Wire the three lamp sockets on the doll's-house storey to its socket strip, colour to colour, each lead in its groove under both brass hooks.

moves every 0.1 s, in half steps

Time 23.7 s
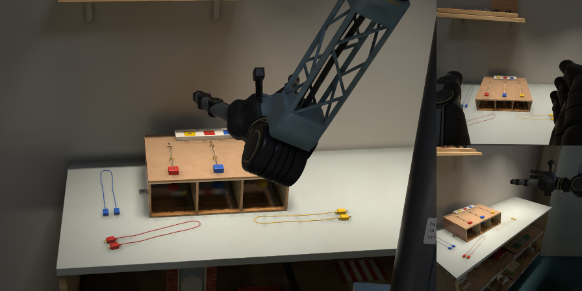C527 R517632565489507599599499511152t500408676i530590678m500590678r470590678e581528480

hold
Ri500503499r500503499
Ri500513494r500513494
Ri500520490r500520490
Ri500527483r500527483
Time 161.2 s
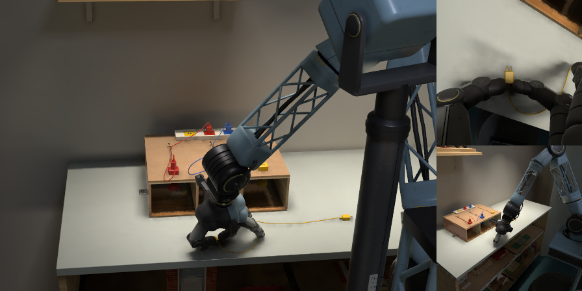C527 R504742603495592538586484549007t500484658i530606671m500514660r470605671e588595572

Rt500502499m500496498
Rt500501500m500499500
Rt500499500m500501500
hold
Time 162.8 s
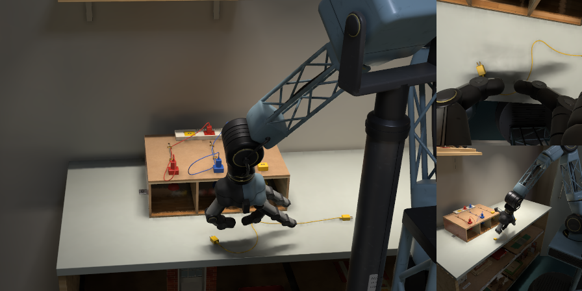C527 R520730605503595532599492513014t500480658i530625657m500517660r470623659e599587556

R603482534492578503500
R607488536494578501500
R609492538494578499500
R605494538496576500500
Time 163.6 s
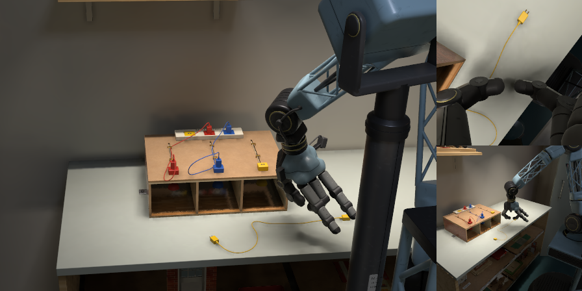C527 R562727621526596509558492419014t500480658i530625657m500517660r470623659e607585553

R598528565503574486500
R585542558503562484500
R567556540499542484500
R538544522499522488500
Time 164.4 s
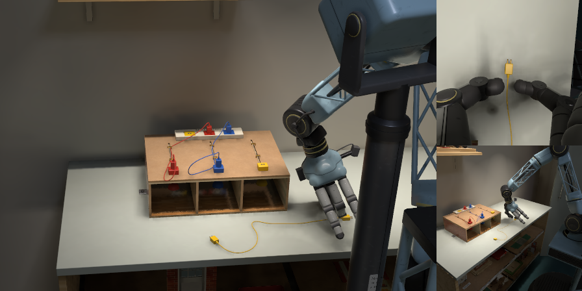C527 R581738633538592495513490401014t500480658i530625657m500517660r470623659e609595571

hold
R498514498500502500500
R498528500500506500500
R504528500
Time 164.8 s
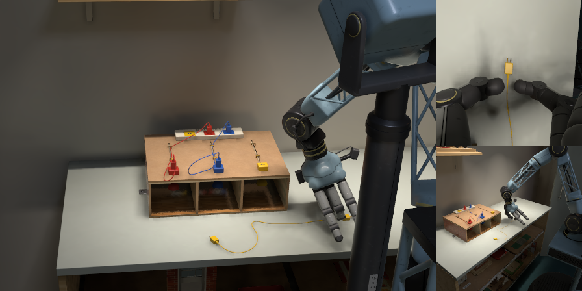C527 R581740633538592495511489401014t500480658i530625657m500517660r470623659e608596573

R510516501500504500500
R516506501
R516504503
R510500501
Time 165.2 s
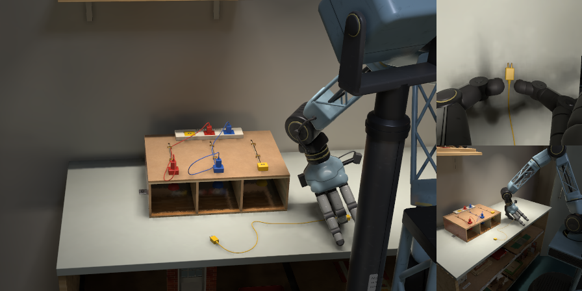C527 R584743633538592494510489401014t500480658i530625657m500517660r470623659e609597575

hold
hold
Rt500502500m500498500r500502498
Rt500505500m500495500
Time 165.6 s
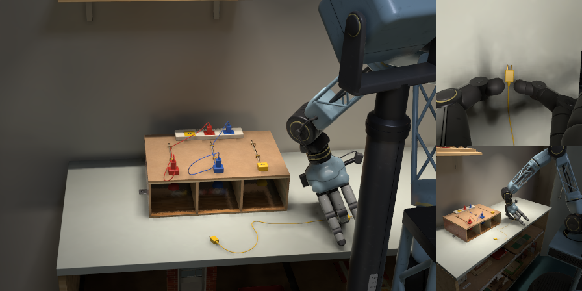C527 R584743633538592494510489401012t500481658i530625657m500517660r470622659e609597575

R500500500m500495500
Rt500504500m500494500
Rt500499500m500499499
Rt500501498i500498501m500496497r500501499
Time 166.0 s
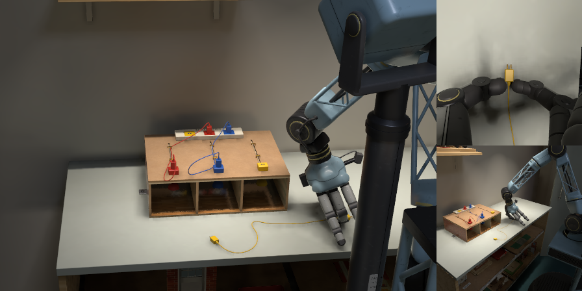C527 R584742633538592494510489401007t500483658i530624657m500513661r470622660e609596575

Ri500495504m500496497r500498502
R500496500t500503499i500493506m500496498r500496503
R500490500t500503499i500492506r500495504
R500484500i500492506r500496503
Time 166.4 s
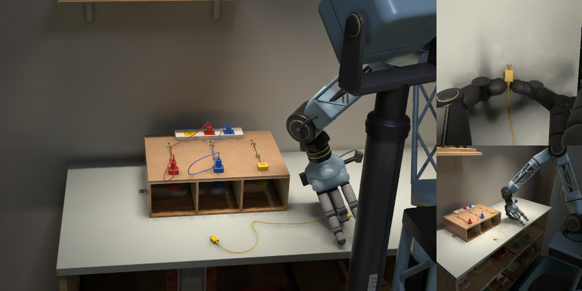C527 R584741633538592494510489401007t500483658i530616664m500513660r470617664e609596574

R500480500i500492505r500495504
R500476500i500492505
R500474500
R500482500i500496503r500500499
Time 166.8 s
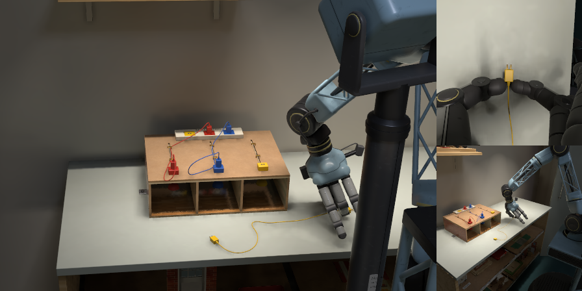C527 R584736633538592494510490401007t500483658i530607669m500513660r470613667e609594571

hold
Ri500498501r500499500
Rr500494504
R500494498500498500500
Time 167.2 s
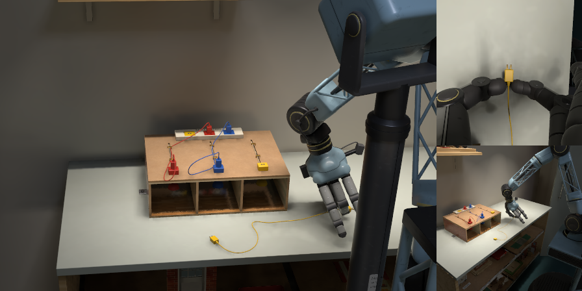C527 R584736633538592494510489401007t500483658i530605671m500513660r470609669e609594570

R490468495504490502500
R477440490507478507500
R455422486505458507500
R437422484502440504500e477460407
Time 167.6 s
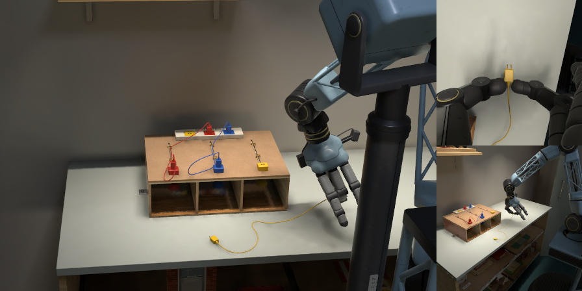C527 R578724631535594505531493405007t500483658i530605671m500513660r470606671e608588558

R427434485498430502500e474468417
R423444487496428502500
R422458495494426501500
R424466501494426501500e487488467
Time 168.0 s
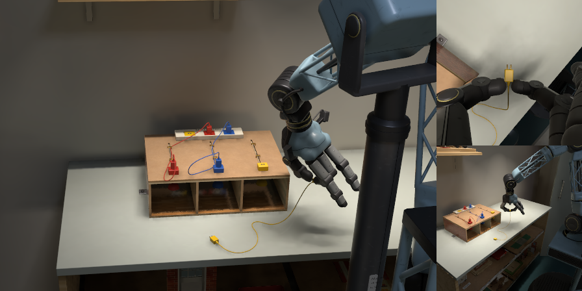C527 R562714630528594519574491434007t500483658i530605671m500513660r470606671e604583545

R421472505492426501500
R419478508490426503500
R420488515488426503500e502506516
R424490517488428503500e507510531
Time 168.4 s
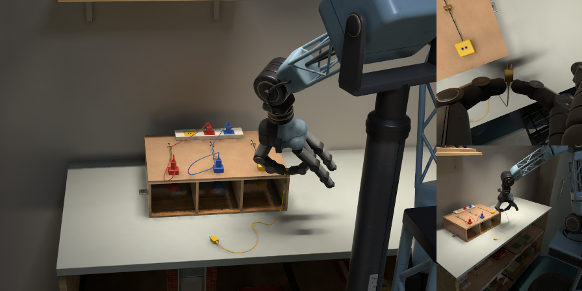C527 R547710631517596523596489475007t500483658i530605671m500513660r470606671e603583544

R428492517490436503500e507512535
R444494517492448503500e507512533
R467498509496468502500
hold
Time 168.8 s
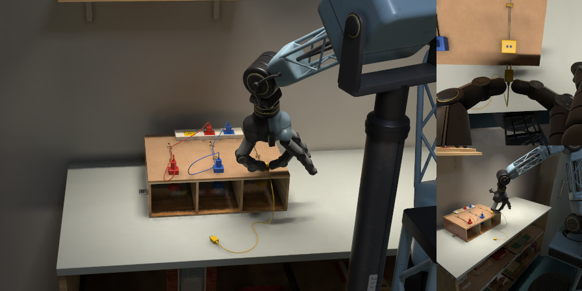C527 R535708634508597522599489513007t500483658i530605671m500513660r470606671e604585551

hold
hold
R500500500500500502500
R502502502498500504500
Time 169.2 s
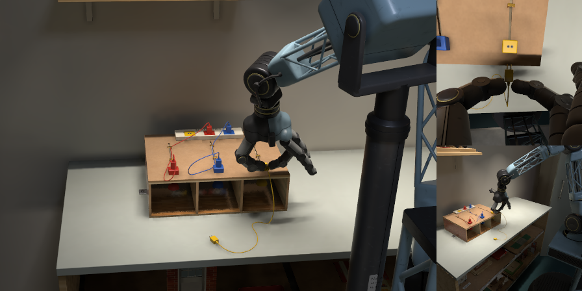C527 R535708634507597522599490513007t500483658i530605671m500513660r470606671e604585551

R503518514487502511500e508510525
R504532526478502518500e519522554
R502528526481500514500e519522550
R502512516491500507500e511512529
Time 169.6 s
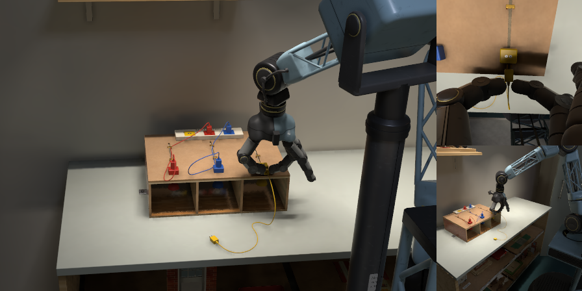C527 R535713638498599510599500513007t500483658i530605671m500513660r470606671e607588559

R497500506e503504510
R497498506
R501496506498500500500
R500492504496500500500
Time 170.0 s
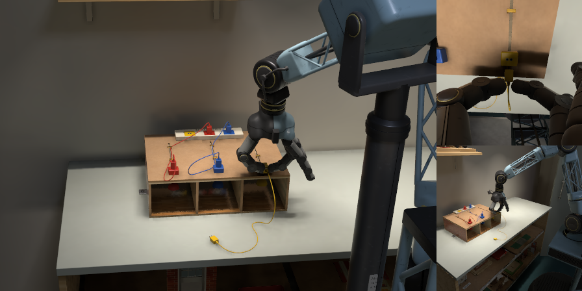C527 R535713639498600510599501513007t500483658i530605671m500513660r470606671e608589561

R499492506494500499500
R499492508494500499500
R499492506494500499500
R499494506494500499500i500502499m500497499
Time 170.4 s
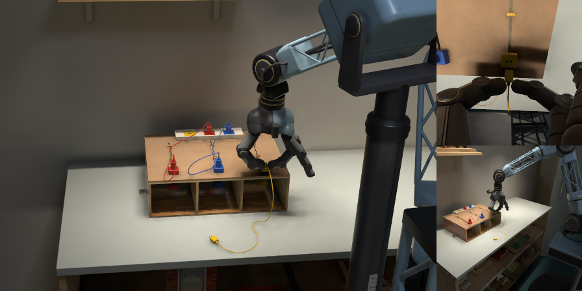C527 R535711640499600505599501513007t500483658i530605671m500513660r470606671e609590563

R499494508494500499500i500503498r500502499
R499494510494500499500i500504498r500503498
R499494508494500499500
R499496508496500500500
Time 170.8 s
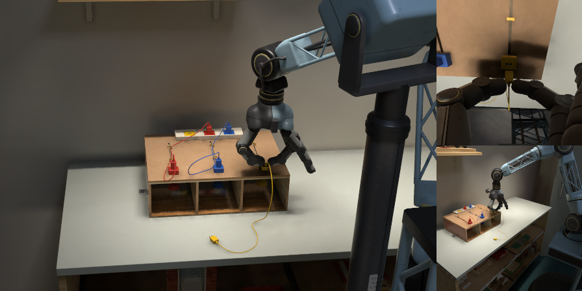C527 R534710642499600501599501513006t500484658i530609669m500514661r470609669e609592567

R499498506
R500498502498500500500
R500494498
R500490496
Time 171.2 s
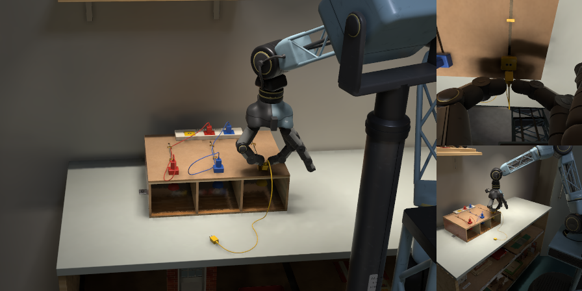C527 R534709642499600500599501513006t500484658i530609669m500514661r470609669e609593568

R500484496
R500484496
hold
R500496500
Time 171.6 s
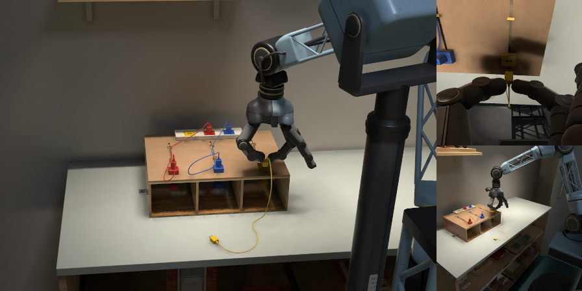C527 R534707642499600500599501513006t500484658i530609669m500514661r470609669e609592566

hold
R500500500
R500500500
R499498508500500498500
R497498516e504510518
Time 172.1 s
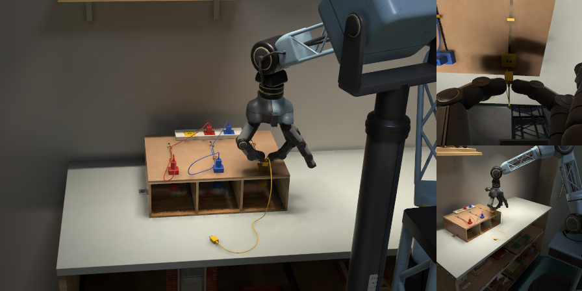C527 R534707642499600500599501513006t500484658i530609669m500514661r470609669e609592567

R496498520i500501499r500501499e506512521
R498500518e504510516
R499500510e499506510
R500502504e500502504
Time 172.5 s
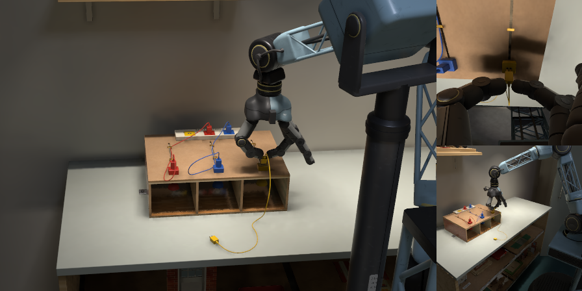C527 R534707646500600500599500513006t500484658i530610668m500514661r470610668e610594570

R502500502502500500500
hold
R500500500
hold
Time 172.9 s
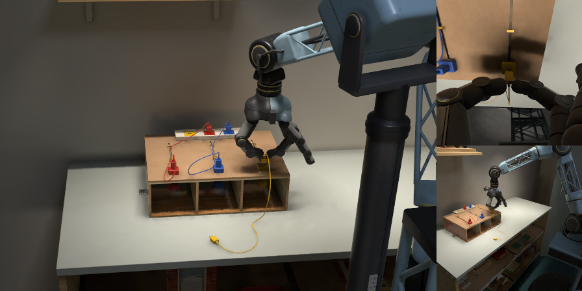C527 R534707646500600500599500513006t500484658i530610668m500514661r470610668e610594570

hold
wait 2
R500502498
hold
R500504498
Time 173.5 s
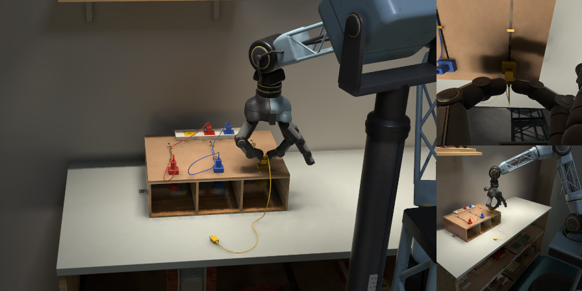C527 R534707646500600500599500513006t500484658i530610668m500514661r470610668e610594570

hold
R500502500
R500500502
hold
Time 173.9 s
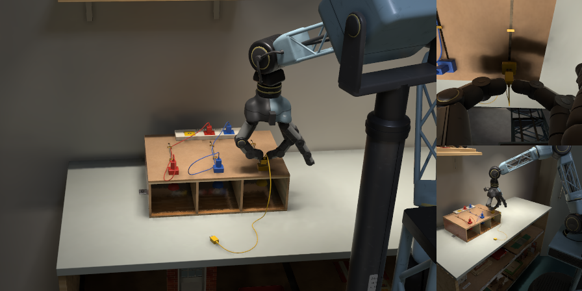C527 R534707646500600500599500513006t500484658i530610668m500514661r470610668e610594570

R500502502
hold
hold
R500500500
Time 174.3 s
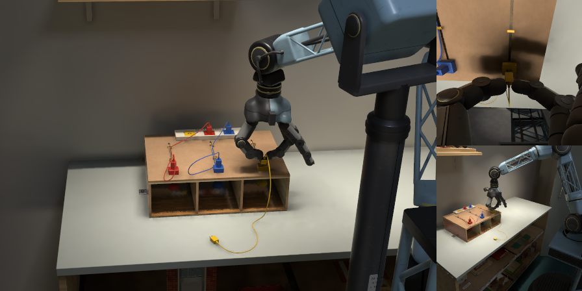C527 R534708646500600500599500513006t500484658i530610668m500514661r470610668e610594570

hold
hold
R500500502502500500500
R500500504504500500500
R500500504506500501500
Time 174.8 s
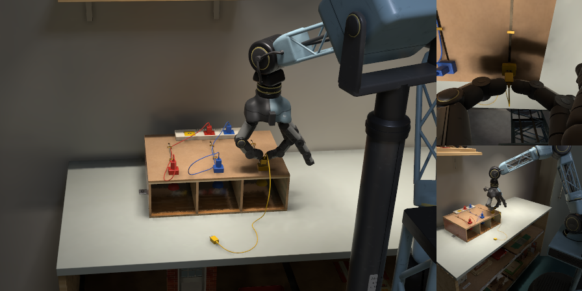C527 R534708646500600502599500513006t500484658i530610668m500514661r470610668e610594570

R500502504508500501500
R499502506508500501500
R499502506508500501500
R499504506506500501500
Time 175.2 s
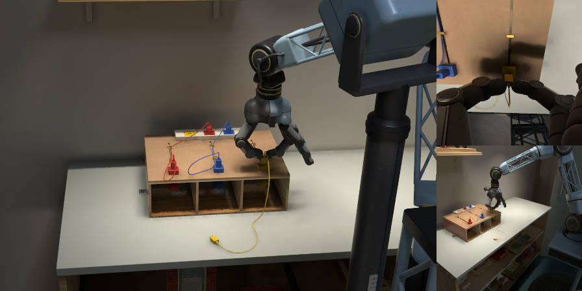C527 R533708648499600507599500513007t500484658i530610668m500514660r470610668e609593568

R500504504506500501500
R499506506508500501500
R499506506i500499501r500499501
R498506504504500500500i500498502m500496499r500498501
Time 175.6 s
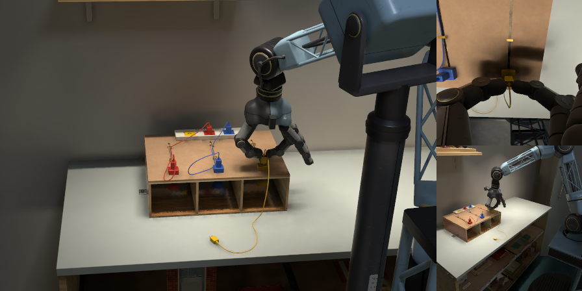C527 R533708648499599511599499513007t500484658i530610668m500514660r470610668e609592566

R498508504i500497502r500497502
Ri500496502r500497502
Ri500498501
Ri500498501r500498501
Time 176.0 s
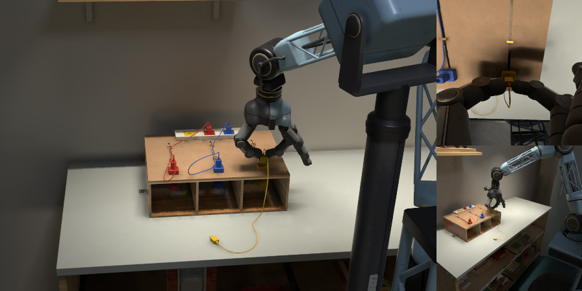C527 R533708649499599512599499513007t500484658i530606670m500514660r470607670e608592566

hold
Rt500503498i500501500m500495499r500500499
R500510500i500503498r500503498
R500512498i500505497r500506497
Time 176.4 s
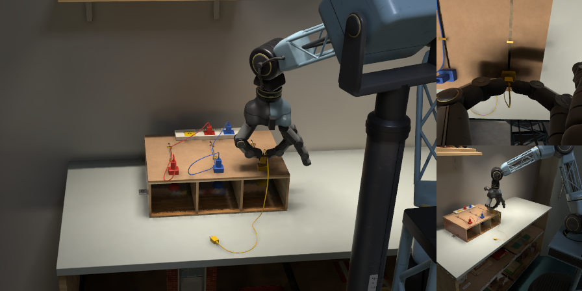C527 R533708649499599512599499513007t500483658i530607670m500514660r470606670e608592566

R500514498i500505497r500506497
R498514500i500504497r500504498
R498516500i500503498r500502498
R498516500
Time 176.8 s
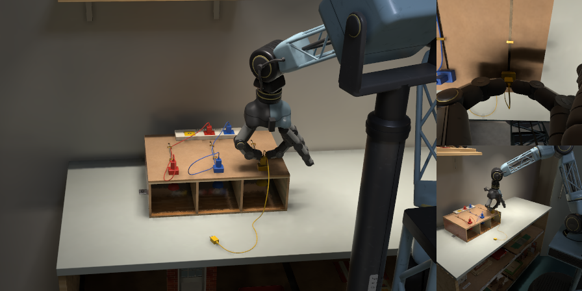C527 R533709649499599513599499513007t500483657i530612667m500514659r470613667e608592567

R500514498r500501499
R500516500
R500518500
R500520498
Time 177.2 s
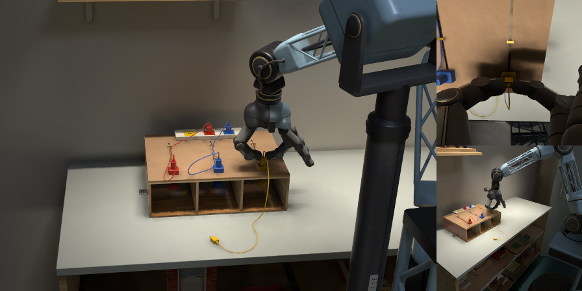C527 R533710649499599513599500513007t500483656i530614666m500514659r470614665e608592567

R500522498t500503500m500494499
R500524498
hold
Rt500504500i500499501m500492498r500499501
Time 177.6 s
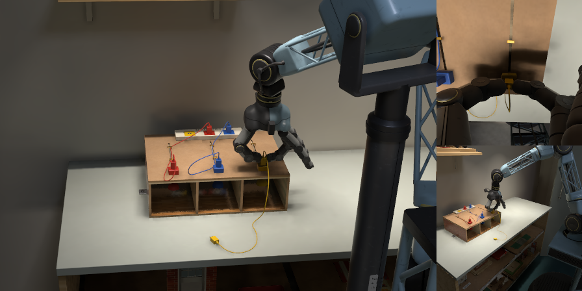C527 R533712649499599512599500513008t500483656i530614666m500515660r470614665e608593568

Ri500498501m500491497r500498502
Rt500505498m500490496r500496502
Rt500504499m500492497r500497502
R500502500t500501499i500501499m500497499r500501499
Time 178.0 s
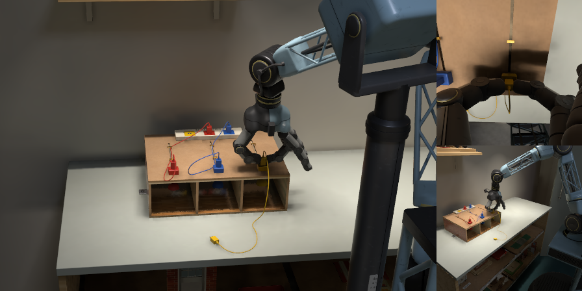C527 R533712649499599512599499513009t500483657i530612667m500514660r470610668e608593568

R500496500t500499500i500502499m500500501r500503498
R500494500m500501500
R500488498
R500470498
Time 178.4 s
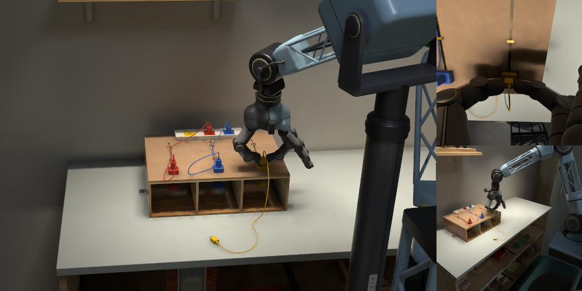C527 R533710649499599512599499513012t500481657i530614666m500516660r470613666e608592567

R500450500t500500499m500500499
R500440500i500502498m500501500r500503498e493484467
R496444498t500500501i500506495m500502500r500507495e489484467
R474464477504492500500t500499501i500508493r500509493e491486471
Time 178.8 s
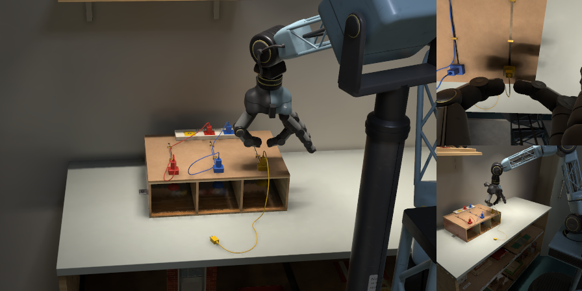C527 R533700649499599512599500513012t500481657i530616664m500517660r470616664e607589561

R450486455508486501500i500508494r500508494e490488477
R428500435510480501500i500505496r500505496e481486470
R413502422510476499500i500503498r500503498
R414512414508474499500
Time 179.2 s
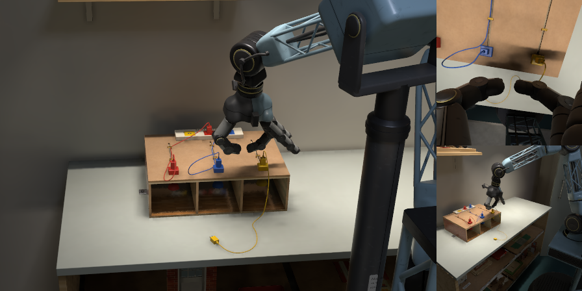C527 R517699635497598519596498528014t500480657i530622659m500518660r470624658e604587555

R424526409504476496500i500503497
R444546406499478494500i500502498r500501499
R460562408491480489500i500502498
R476578413485484487500i500503497
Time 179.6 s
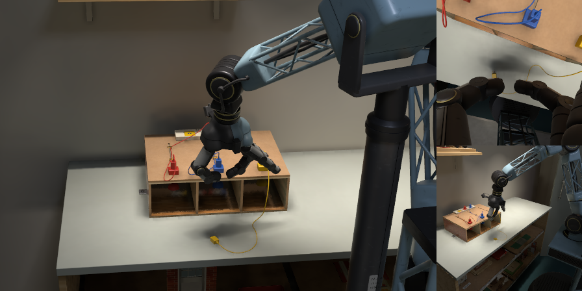C527 R507709616500599517590493542014t500480657i530622659m500518660r470625657e598586555

R483588420483488486500
R492598433483490486500
R499602446483494488500
R503598464483498488500
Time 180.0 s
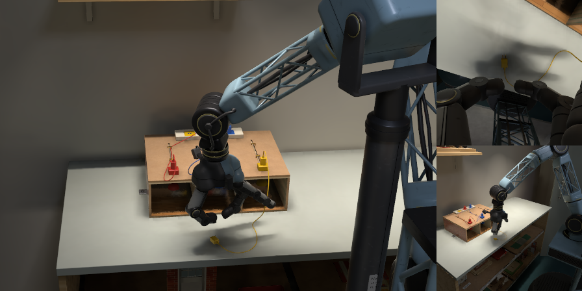C527 R506729602509599506587490548014t500480657i530623659m500518660r470625657e592593568

R504582476487500491500e466540561
R503550490492500495500
R502518496
hold
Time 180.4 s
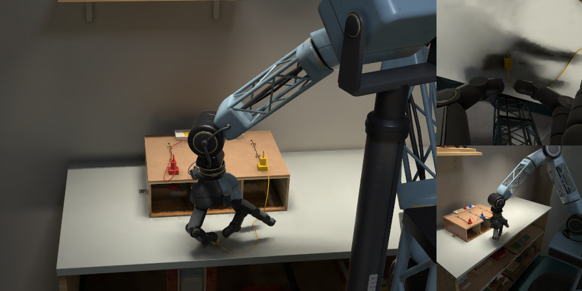C527 R506738600512599501587489549014t500480657i530623659m500518660r470625657e587599577

hold
R497516506500496500500
R497530510500492500500
R495530514500492500500
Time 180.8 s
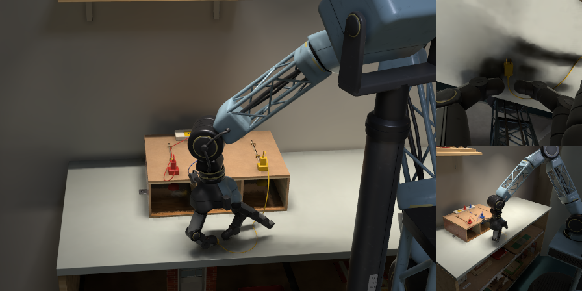C527 R506742602512599501585489552014t500480657i530623659m500518660r470625657e586601579

R493514513
hold
R498500504
hold
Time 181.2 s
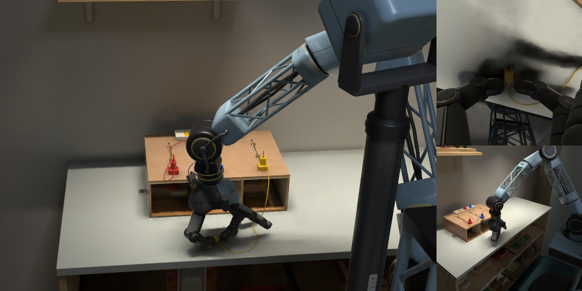C527 R505743603512599501584489553014t500480657i530623659m500518660r470625657e585602581

Rt500503500i500502498m500497500
Rt500505500m500495500
R500500500
Rt500504500m500495500
Rt500499500m500498499r500499501
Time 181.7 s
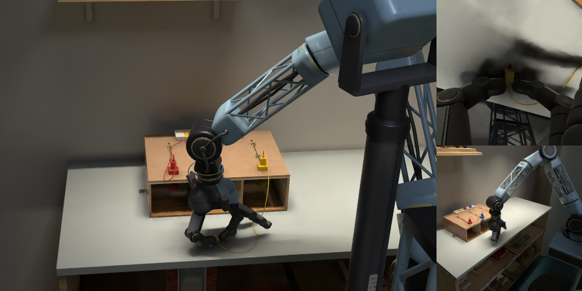C527 R505743603512599502584489553007t500484658i530622660m500514661r470625657e585602581

Rt500501499i500499500m500496498r500495504
R500500500i500497503m500496497r500493506
R500494500t500502499i500496503m500496498r500493506
R500486500i500497502r500492506
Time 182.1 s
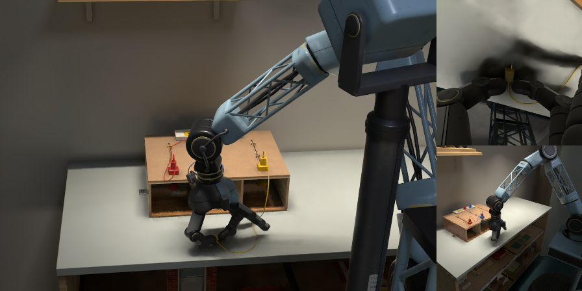C527 R505742603512599501584489552007t500483658i530617664m500513660r470618663e585602581

R500480500m500497499r500493505
R500478500i500496503r500496503
R500474500i500496503r500496502
R502478500498500500500i500497502
